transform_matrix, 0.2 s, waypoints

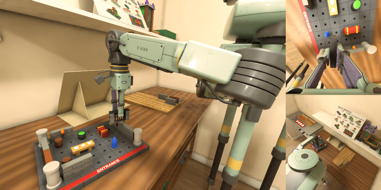R 528 278 148, 0 0 -100, 84 -55 0, 14. Base. Camera 254 662 355, 41 -87 -28, -90 -44 6
matrix: 0.546 0.838 -0.001 0.528 0.838 -0.546 -0.005 0.278 -0.005 0.002 -1.000 0.148; gripper: 0.014
base: 0.000 0.000 0.000

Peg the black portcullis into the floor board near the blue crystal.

matrix: 0.462 0.887 0.005 0.518 0.887 -0.462 0.005 0.333 0.007 0.002 -1.000 0.147; gripper: 0.000
